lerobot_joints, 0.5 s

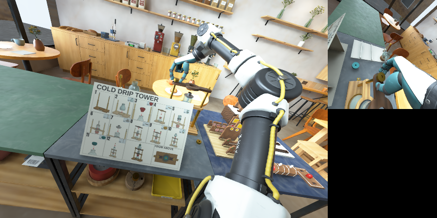R joints 20 121 62 133 -75 -28, 427 -653 1069, -1 0 -100, 100 5 -1, 31, tips 15 24 124, 24 70 125, 7 70 125, -10 40 66, -21 39 59. Torso joints 138. Base. Head -57 23. Camera 178 -84 1239, 37 -77 -51, -81 -54 23
{"j1.pos": 20.1, "j2.pos": 120.6, "j3.pos": 61.8, "j4.pos": 132.5, "j5.pos": -75.3, "j6.pos": -27.8, "grip.pos": 32, "thumb_x.pos": 15.2, "thumb_y.pos": 23.7, "thumb_z.pos": 124.3, "index_x.pos": 24.0, "index_y.pos": 69.8, "index_z.pos": 125.2, "middle_x.pos": 6.7, "middle_y.pos": 69.7, "middle_z.pos": 125.3, "ring_x.pos": -10.0, "ring_y.pos": 40.4, "ring_z.pos": 65.8, "little_x.pos": -21.2, "little_y.pos": 39.2, "little_z.pos": 59.5, "t1.pos": 137.9, "forward.pos": 0.0, "left.pos": 0.0, "turn_left.pos": 0.0, "pan.pos": -57.3, "tilt.pos": 22.8}

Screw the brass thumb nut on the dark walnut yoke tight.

{"j1.pos": 19.3, "j2.pos": 121.0, "j3.pos": 60.5, "j4.pos": 134.7, "j5.pos": -75.8, "j6.pos": -30.4, "grip.pos": 32, "thumb_x.pos": 15.1, "thumb_y.pos": 23.9, "thumb_z.pos": 124.3, "index_x.pos": 24.0, "index_y.pos": 69.3, "index_z.pos": 125.2, "middle_x.pos": 6.7, "middle_y.pos": 69.5, "middle_z.pos": 125.2, "ring_x.pos": -10.0, "ring_y.pos": 40.4, "ring_z.pos": 65.5, "little_x.pos": -21.1, "little_y.pos": 39.5, "little_z.pos": 59.2, "t1.pos": 137.9, "forward.pos": 0.0, "left.pos": 0.0, "turn_left.pos": 0.0, "pan.pos": -57.2, "tilt.pos": 22.8}
